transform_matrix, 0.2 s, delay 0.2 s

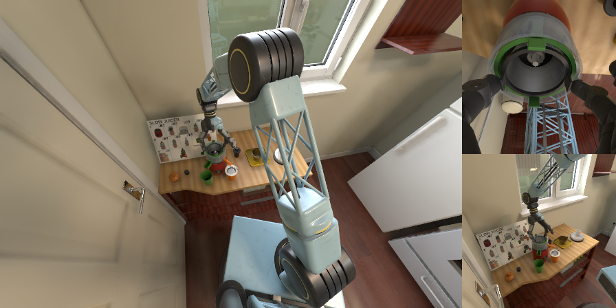R 555 402 237, -29 -14 -95, 38 -92 2, 89, tips 0 -61 176, 30 95 176, 0 52 178, -30 97 176. Camera 13 216 920, 59 10 -80, 17 -99 0
matrix: 0.878 0.385 -0.285 0.555 0.360 -0.923 -0.136 0.402 -0.315 0.017 -0.949 0.237; gripper: 0.089; thumb: 0.000 -0.061 0.176; index: 0.030 0.095 0.176; middle: 0.000 0.052 0.178; ring: -0.030 0.097 0.176

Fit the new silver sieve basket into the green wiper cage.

matrix: 0.878 0.385 -0.285 0.556 0.360 -0.923 -0.136 0.402 -0.315 0.016 -0.949 0.240; gripper: 0.118; thumb: 0.000 -0.080 0.176; index: 0.030 0.114 0.165; middle: 0.000 0.066 0.178; ring: -0.030 0.113 0.167
